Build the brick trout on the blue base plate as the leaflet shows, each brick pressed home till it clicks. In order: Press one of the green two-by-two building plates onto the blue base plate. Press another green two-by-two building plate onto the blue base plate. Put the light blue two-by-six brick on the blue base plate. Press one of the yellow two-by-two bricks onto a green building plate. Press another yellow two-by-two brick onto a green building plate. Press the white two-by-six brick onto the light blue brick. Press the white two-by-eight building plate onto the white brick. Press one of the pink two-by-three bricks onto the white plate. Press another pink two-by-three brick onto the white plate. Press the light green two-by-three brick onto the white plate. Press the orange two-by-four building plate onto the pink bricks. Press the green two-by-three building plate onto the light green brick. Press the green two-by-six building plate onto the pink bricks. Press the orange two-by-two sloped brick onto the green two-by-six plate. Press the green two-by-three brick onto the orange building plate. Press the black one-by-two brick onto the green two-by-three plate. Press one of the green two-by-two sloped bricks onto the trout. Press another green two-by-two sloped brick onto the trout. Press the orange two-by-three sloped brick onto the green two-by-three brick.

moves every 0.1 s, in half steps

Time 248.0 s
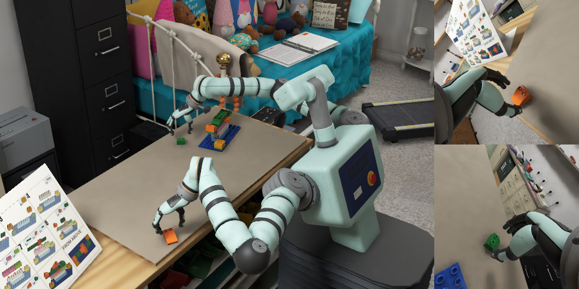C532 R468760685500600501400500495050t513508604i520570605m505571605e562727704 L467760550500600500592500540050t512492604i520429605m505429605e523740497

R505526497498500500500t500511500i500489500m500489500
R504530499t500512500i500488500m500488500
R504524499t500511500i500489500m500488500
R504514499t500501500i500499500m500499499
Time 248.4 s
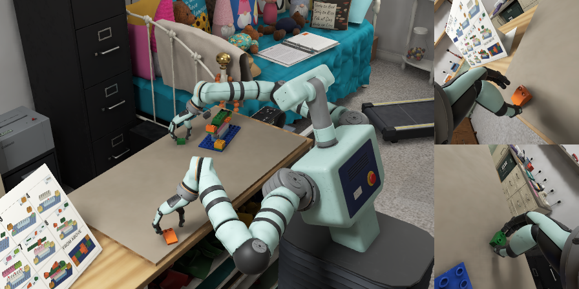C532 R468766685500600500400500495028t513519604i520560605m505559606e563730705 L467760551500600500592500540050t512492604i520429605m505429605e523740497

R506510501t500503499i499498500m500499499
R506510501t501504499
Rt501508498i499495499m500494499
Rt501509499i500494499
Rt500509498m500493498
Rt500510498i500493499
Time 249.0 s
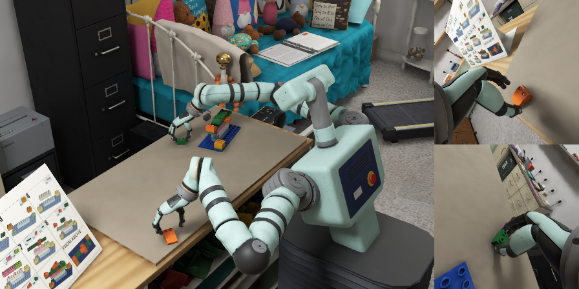C532 R468768685500600500400500495027t513520604i520560606m505560605e563731705 L467760550500600500592500540050t512492604i520429605m505429605e523740497

Rt501511497m500493498
Rt501512497
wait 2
R504482501
R508466502500502500500
R521454508500506500500t500507499i499495499m500495499
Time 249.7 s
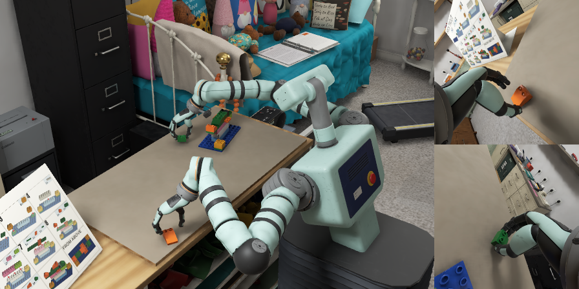C532 R468765685500600500400500496027t513520604i520559606m506560605e563730705 L467761551500600500592500540050t512492604i520429605m505429605e523740497

R535446517500510500500 L504496501
R552438527500514500500e539456528
R562434535500518500500t500510498m499495499
R566432536500520500500t501512497m499494498
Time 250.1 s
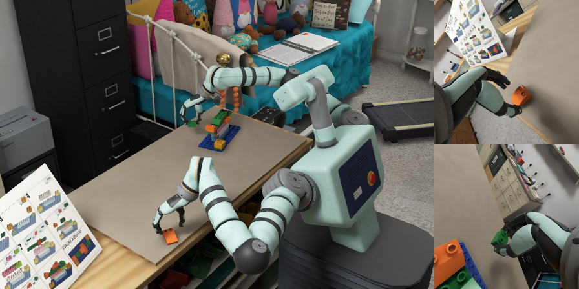C532 R480750692499600500400499508027t513519604i520559605m505559605e572720712 L467760551500600500592500540050t512492604i520429605m505429605e523740497

R568436536500520500500t501513497i499494498
R572442539498522498500
R577450542498524498500
R583466545500524498500
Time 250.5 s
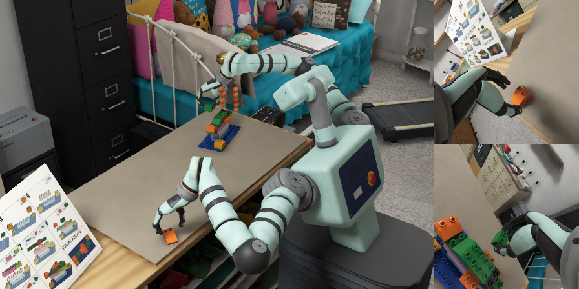C532 R494740699499600500403499523027t513519604i520559605m505559605e586712718 L467761551500600500592500540050t512492604i520429605m505429605e523740497

R585484545500524498500
R573500541498522498500
R559510532498518498500
R537516520500512498500
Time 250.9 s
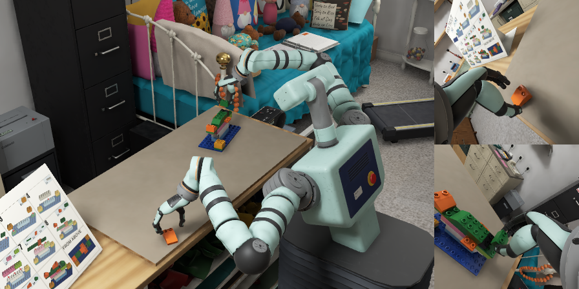C532 R509740708499600500408500539027t513519604i520559605m505559605e600710724 L467760551500600500592500540050t512492604i520429605m505429605e523740497

R519518508
R508510502t500511498i500495500m500495499
Rt500509498i500496499m500496499
R502498500
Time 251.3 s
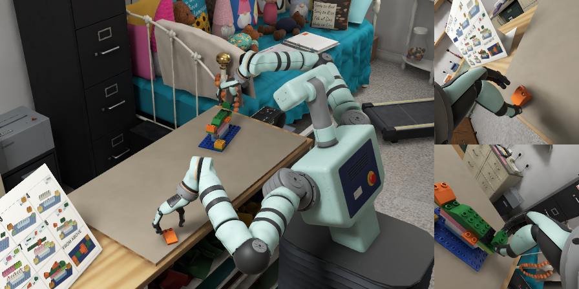C532 R511743709500600500409500540027t512519604i520559605m505559605e603711725 L467760551500600500592500540050t512492604i520429605m505429605e523740497

hold
hold
hold
hold
hold
hold
R502498500
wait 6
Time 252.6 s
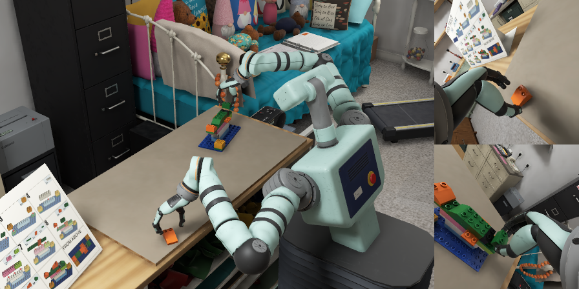C532 R511743709500600500409500540027t512519604i520559605m505559605e602711725 L467760551500600500592500540050t512492604i520429605m505429605e523740497

R500498498504502499500
R500502498507502495500
R500510498505502497500
R503518496
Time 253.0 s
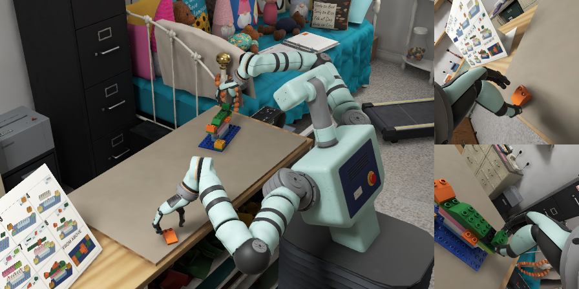C532 R511744709502600503409501542027t512519604i520559605m505559605e601711724 L467761551500600500592500540050t512492604i520429605m505429605e523740497

R502518498
R500512500
R498506500
R500502500
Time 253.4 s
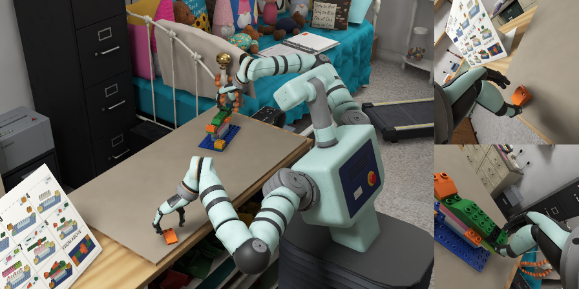C532 R510748709502600503409501542027t512519604i520559605m505559605e600712725 L467760551500600500592500540050t512492604i520429605m505429605e523740497

R502500500
R502500498t501511498m500495499
Rt502512497i500495499m500494498
Rt502513497
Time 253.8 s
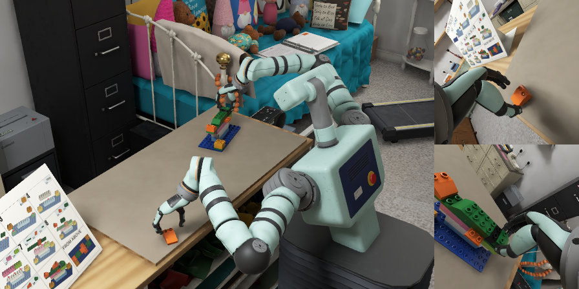C532 R510748709502600503409501542027t512519604i520559605m505559605e600712725 L467760551500600500592500540050t512492604i520429605m505429605e523740497

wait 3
Rt503522494i498490498m500489497
R504500499t504532488i498485496m499484494
R504502499t505533487i498484496
R502508500t505533486i498483495m499482493
R502512500
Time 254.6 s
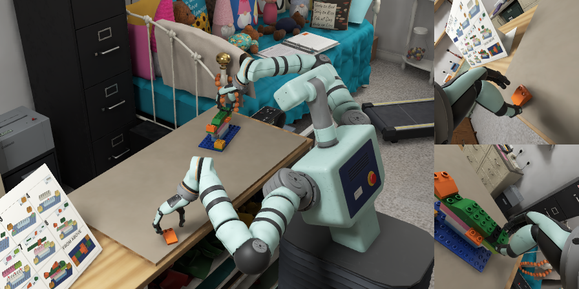C532 R510748708502600503409500542025t512521604i520558605m504559605e600712725 L467760550500600500592500540050t512492604i520429605m505429605e523740497

R502516500
R502514500
hold
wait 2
R502504500t502517495i499491498m500491497 L495496505
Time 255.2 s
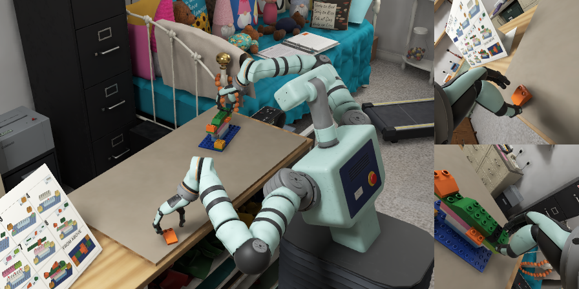C532 R510749708501600504409500542025t512521604i520558605m504559605e600713725 L467760550500600500592500540050t512492604i520429605m505429605e522740497

R502498500t501500500i500499500m500499500 L490498508
R502496500t500499500i500501500m500501500 L495510507
Rt500499500i500502500m500502500 L502520502502502502500
Rt500500499i500503500m500503500 L504524499e504518499
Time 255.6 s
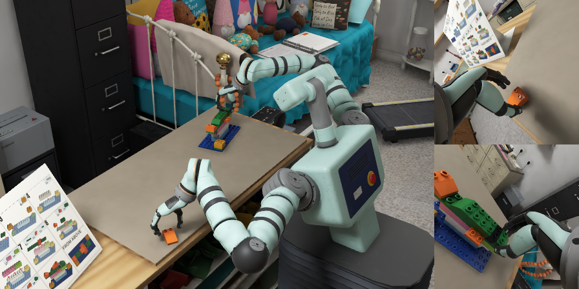C532 R510749709502600503409501542029t512518604i520559605m504560605e600713725 L465763552500600500592500540050t512492604i520429605m505429605e522740497

R504496499t500499500i500503500m500503500 L504522499e500514502
R504488499t500491500i500508500m500508500 L504514501500500500500
R502476500t501491500m501507500 L502508500
R502466500t501494500
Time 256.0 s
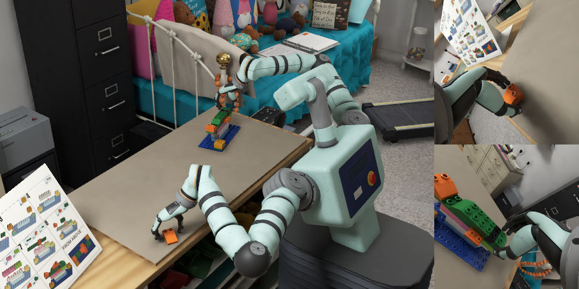C532 R511747708502600503409501542039t512514604i520565605m504565605e600712725 L465768552500600500592500539050t512492604i520429605m505429605e523742497

R504466499
R504478501
hold
R502498500
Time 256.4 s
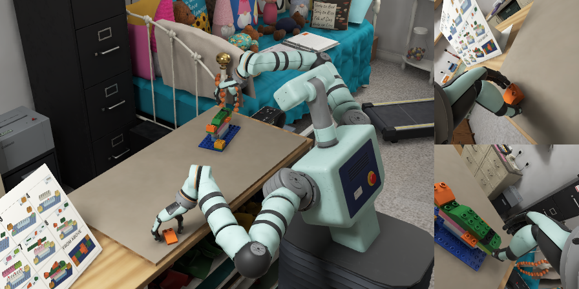C532 R511742709502600503409501542046t513510604i520568605m505569605e600710724 L465768552500600500592500539050t512492604i520429605m505429605e523742497

hold
Lt500496500i500502500m500503500
Lt500490500i500508500m500508500
Lt500487500i500512500m500512500
Lt500488500i500512500m500512500
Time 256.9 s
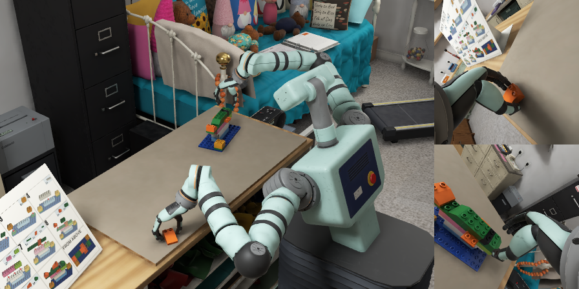C532 R510742708502600503409501542046t513510604i520568605m505569605e600710724 L465768552500600500592500539036t513485604i520436606m505436605e523742497

Lt500499500i500501500m500501500
Lt501496499i500501499m500501499
Lt501490497i500504498m500503498
Lt501487497i500506499m500506498
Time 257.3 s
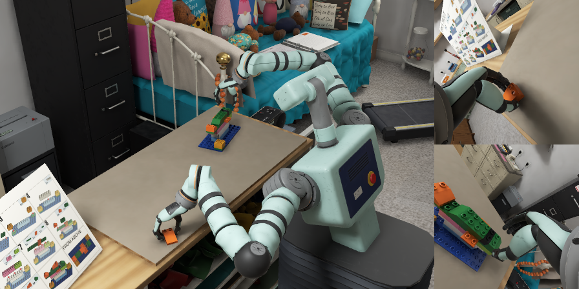C532 R510742708502600503409501542046t513510604i520568605m505569605e600710724 L465768552500600500592500539029t513480604i520439605m505439605e523742497

hold
Li499507499m500507499
hold
Lt501488498
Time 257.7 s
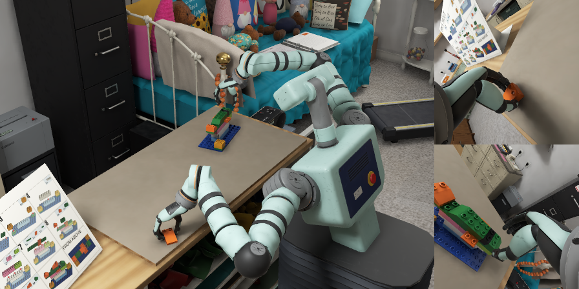C532 R510742708502600503409501542046t513510604i520568605m505569605e600710724 L465768552500600500592500539027t513480604i520440605m506440605e523742497

hold
hold
R507496507500496500500 L504480503
R511494516500490500500 L504464509
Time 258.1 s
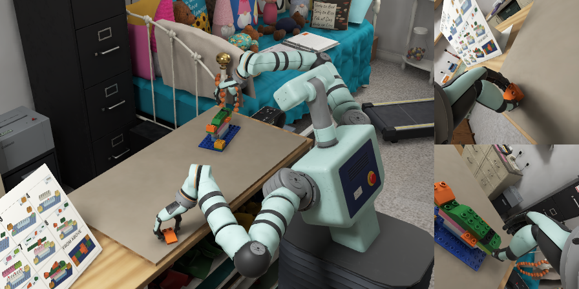C532 R511742709502600503409501541046t513510604i520568605m505569605e601710724 L465766552500600500592500539027t513480604i520440605m506440605e523741497

R515492525500484502500 L512462533500506500500
R520492534498480502500 L519466559500510500500e453462523
R524498544498476502500 L526468583500512500500e435450538
R527506550498474502500 L530468598500516500500e429436551
